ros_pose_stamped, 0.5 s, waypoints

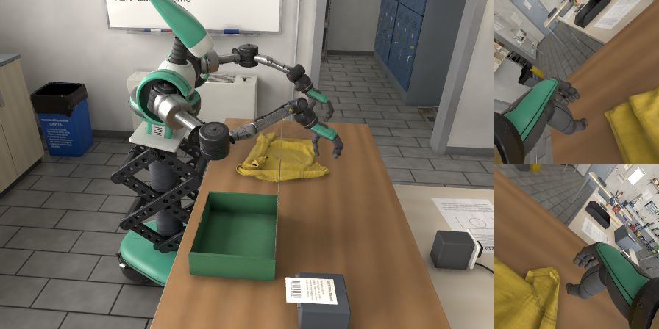R 655 -193 899, 8 0 -100, 100 3 8, 46, tips 15 16 124, 21 77 125, 4 77 125, -13 78 122, -28 80 110. L 650 114 907, 6 0 -100, -99 8 -6, 46, tips 15 -17 124, 21 -77 126, 4 -78 126, -13 -78 122, -28 -79 110. Base. Camera 484 -1538 1597, -8 87 -49, 100 9 1
right_pose: {position: {x: 0.6548, y: -0.1935, z: 0.8994}, orientation: {x: 0.696, y: 0.717, z: 0.028, w: 0.029}}
right_gripper: {position: 0.0455}
right_thumb: {thumb_x: 0.0153, thumb_y: 0.0164, thumb_z: 0.1245}
right_index: {index_x: 0.0213, index_y: 0.0770, index_z: 0.1254}
right_middle: {middle_x: 0.0035, middle_y: 0.0769, middle_z: 0.1254}
right_ring: {ring_x: -0.0129, ring_y: 0.0779, ring_z: 0.1219}
right_little: {little_x: -0.0279, little_y: 0.0799, little_z: 0.1096}
left_pose: {position: {x: 0.6500, y: 0.1143, z: 0.9066}, orientation: {x: -0.677, y: 0.735, z: -0.020, w: 0.024}}
left_gripper: {position: 0.0458}
left_thumb: {thumb_x: 0.0151, thumb_y: -0.0166, thumb_z: 0.1244}
left_index: {index_x: 0.0213, index_y: -0.0772, index_z: 0.1257}
left_middle: {middle_x: 0.0038, middle_y: -0.0776, middle_z: 0.1255}
left_ring: {ring_x: -0.0130, ring_y: -0.0778, ring_z: 0.1217}
left_little: {little_x: -0.0275, little_y: -0.0793, little_z: 0.1095}
base: {forward: 0.0000, left: 0.0000, turn_left: 0.000}

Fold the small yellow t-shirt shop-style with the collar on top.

right_pose: {position: {x: 0.6581, y: -0.1764, z: 0.8749}, orientation: {x: 0.703, y: 0.712, z: 0.008, w: 0.010}}
right_gripper: {position: 0.0457}
right_thumb: {thumb_x: 0.0153, thumb_y: 0.0174, thumb_z: 0.1245}
right_index: {index_x: 0.0210, index_y: 0.0765, index_z: 0.1253}
right_middle: {middle_x: 0.0036, middle_y: 0.0760, middle_z: 0.1253}
right_ring: {ring_x: -0.0128, ring_y: 0.0777, ring_z: 0.1219}
right_little: {little_x: -0.0279, little_y: 0.0789, little_z: 0.1096}
left_pose: {position: {x: 0.6361, y: 0.0857, z: 0.8792}, orientation: {x: -0.674, y: 0.738, z: -0.008, w: 0.012}}
left_gripper: {position: 0.0454}
left_thumb: {thumb_x: 0.0151, thumb_y: -0.0176, thumb_z: 0.1244}
left_index: {index_x: 0.0214, index_y: -0.0762, index_z: 0.1257}
left_middle: {middle_x: 0.0038, middle_y: -0.0762, middle_z: 0.1255}
left_ring: {ring_x: -0.0130, ring_y: -0.0768, ring_z: 0.1217}
left_little: {little_x: -0.0274, little_y: -0.0787, little_z: 0.1095}
